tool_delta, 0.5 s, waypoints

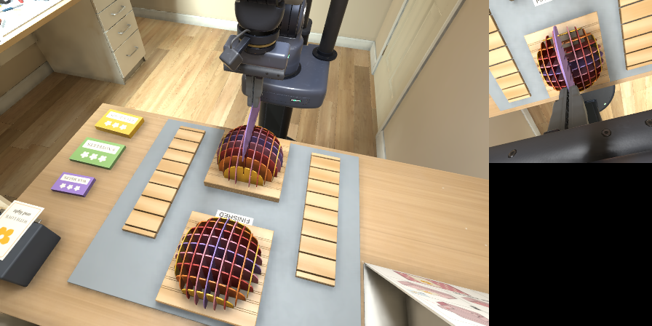R 26 356 435, 0 100 0, -97 0 24, 1. Base. Camera 1441, 2 80 60, 100 -2 0

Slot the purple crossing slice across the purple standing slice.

R501501543500500500499 B500500500
